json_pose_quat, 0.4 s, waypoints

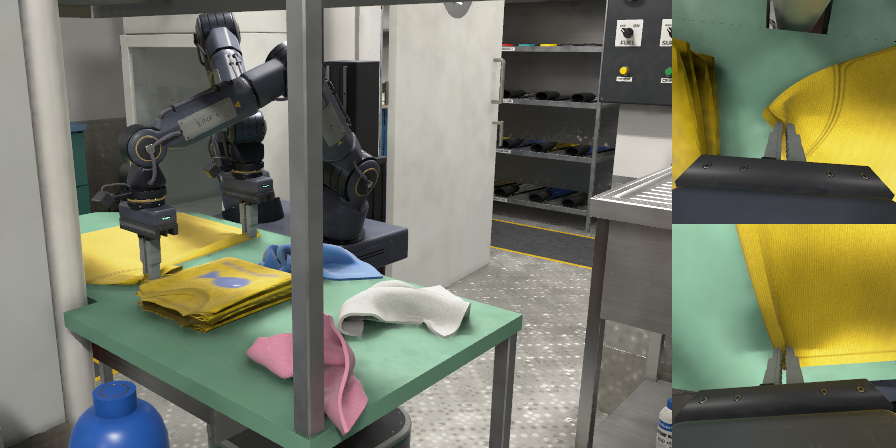R 290 126 874, 0 0 -100, 3 -100 0, 5. L 579 208 874, 0 0 -100, 3 -100 0, 6. Base. Camera 1189 1248 1267, -70 -67 -26, -69 72 0
{"right": {"position": [0.290, 0.126, 0.874], "rotation": [0.001, -1.000, -0.016, -0.001], "gripper": 0.005}, "left": {"position": [0.579, 0.208, 0.874], "rotation": [0.002, -1.000, -0.015, -0.002], "gripper": 0.006}, "base": [0.000, 0.000, 0.000]}

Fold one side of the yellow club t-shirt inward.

{"right": {"position": [0.290, 0.122, 0.872], "rotation": [0.000, -1.000, -0.013, 0.002], "gripper": 0.006}, "left": {"position": [0.578, 0.204, 0.872], "rotation": [-0.001, -1.000, -0.013, 0.001], "gripper": 0.003}}
